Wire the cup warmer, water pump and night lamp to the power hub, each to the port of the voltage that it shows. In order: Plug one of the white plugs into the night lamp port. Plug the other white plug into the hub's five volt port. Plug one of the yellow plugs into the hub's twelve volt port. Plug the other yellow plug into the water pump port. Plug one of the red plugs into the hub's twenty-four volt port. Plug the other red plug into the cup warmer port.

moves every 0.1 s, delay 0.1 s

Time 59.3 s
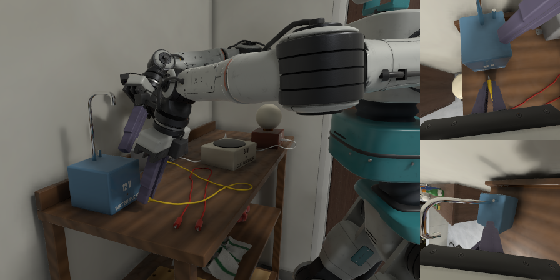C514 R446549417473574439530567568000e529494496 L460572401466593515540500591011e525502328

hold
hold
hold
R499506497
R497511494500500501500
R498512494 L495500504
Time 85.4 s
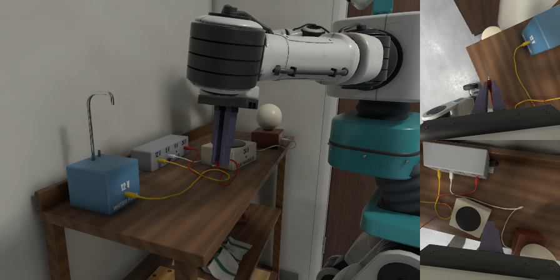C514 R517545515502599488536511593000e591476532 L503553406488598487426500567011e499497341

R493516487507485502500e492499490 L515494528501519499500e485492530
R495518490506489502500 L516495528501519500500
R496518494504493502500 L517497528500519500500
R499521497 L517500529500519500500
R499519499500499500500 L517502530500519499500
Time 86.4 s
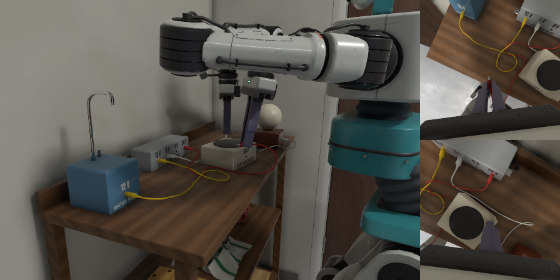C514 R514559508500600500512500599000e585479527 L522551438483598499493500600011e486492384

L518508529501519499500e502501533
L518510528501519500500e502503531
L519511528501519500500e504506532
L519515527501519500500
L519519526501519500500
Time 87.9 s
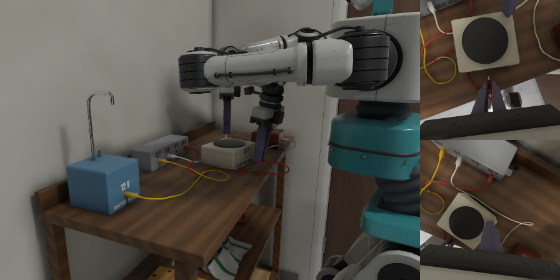C514 R514559508500600500512500599000e585480527 L536573472487599511561500580011e491504412

hold
hold
hold
hold
hold
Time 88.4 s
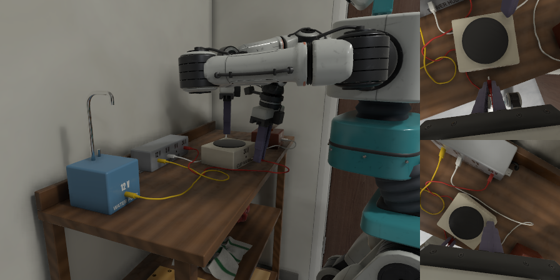C514 R514559508500600500512500599000e585480527 L536573472487599511561500580011e491504412

hold
R500508500 L496500507500500501500
R500515500 L493500512
R500516500 L493500511501499501500
R500512499 L495500506
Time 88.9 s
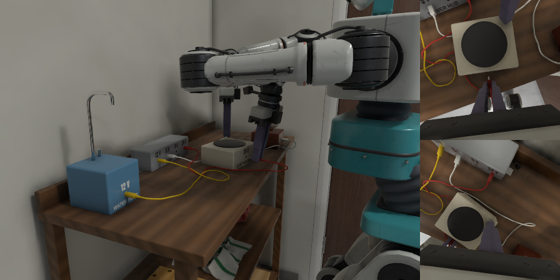C514 R514563508500600500512500599000e585482528 L534573475486598510560500580011e492504414

R500508499 L495500504
L494501504
L494501504
L493500505
hold
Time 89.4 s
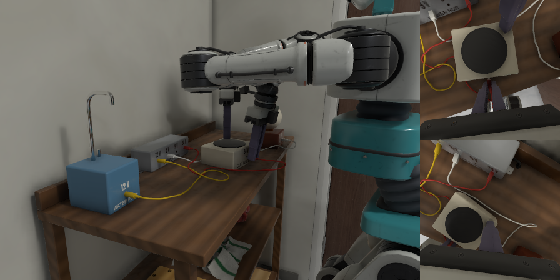C514 R514564508500600500512500599000e585482528 L532573476486598511560500580011e492504413

hold
hold
L491500507
L487500510e500496500
L487500510e500496500
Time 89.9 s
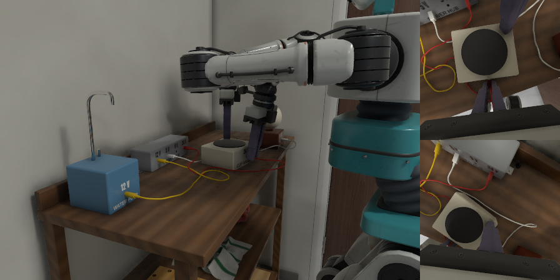C514 R514564508500600501512500599000e585482528 L531573477487599510560500580011e492503413

L490500508e500498500
L492500507502500502500e499498499
hold
hold
hold
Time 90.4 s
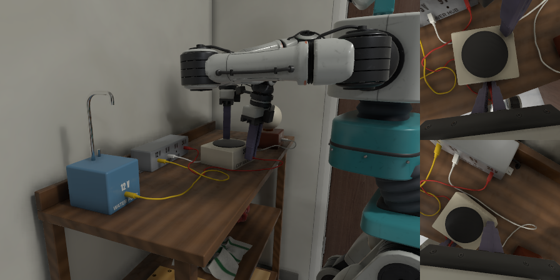C514 R513563508499600501512499599000e585482527 L530573478487599509560500580011e491503413

L496500504
L499500501502500502519
hold
L500500500
hold
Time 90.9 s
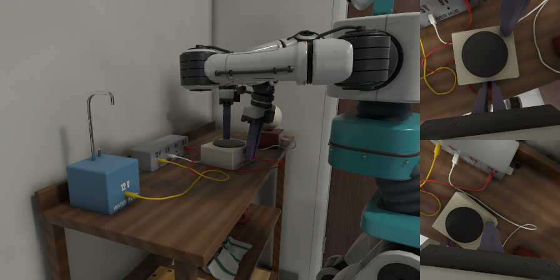C514 R513564508500600500512500599000e585482528 L530573478486598511560500580011e491503413

hold
hold
R501506499 L500499500
R500494499 L502490499
R500480500499500500540 L504480497500500500520
R500470501500500501540 L505473496
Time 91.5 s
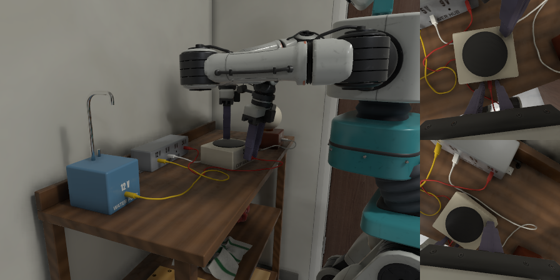C514 R513563508500600500512500599000e585482527 L530571478485598511560500580030e491502413

R500471500500500500540 L504471497
R500475500500500500540 L503466498
R500477500500500500540 L502462499
R500485500500500500525 L501466499
L500475500
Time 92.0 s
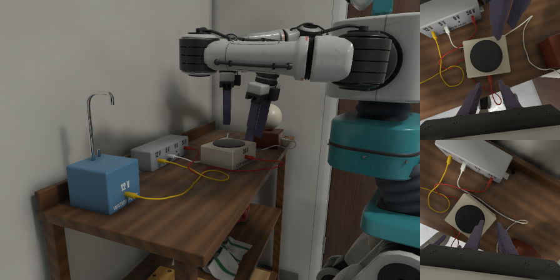C514 R513547508499600500512500599050e586475527 L532552476485598512560500580050e492491413

R500501500 L500487500
hold
L500500500
hold
hold
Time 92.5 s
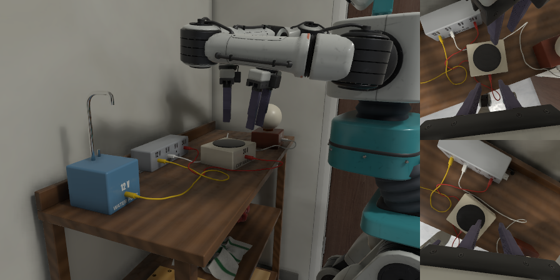C514 R513547508500600500512500599050e586475527 L533547476485598511560500580050e492490414

hold
hold
hold
hold
hold
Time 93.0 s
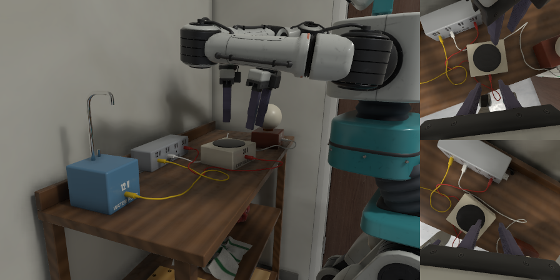C514 R513547508500600500512500599050e586475527 L532547476485598511560500580050e492490414

done
